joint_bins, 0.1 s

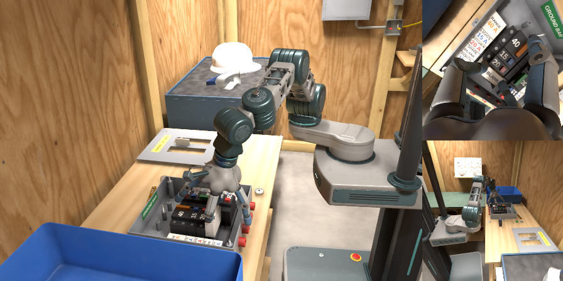R joints 25 -95 42 68 31 62 138, 476 352 106, 24 -3 -97, -11 -99 0, 38, tips 0 -28 156, 97 0 156, 0 29 157, -98 0 155. Torso joints 563. Base. Camera 330 1069 704, 17 -87 -47, -99 -16 -6

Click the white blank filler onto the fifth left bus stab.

129 127 130 129 126 126 130 37 128 128 128 128 128 128 128 128 128 128 128 128 128 128 128 128
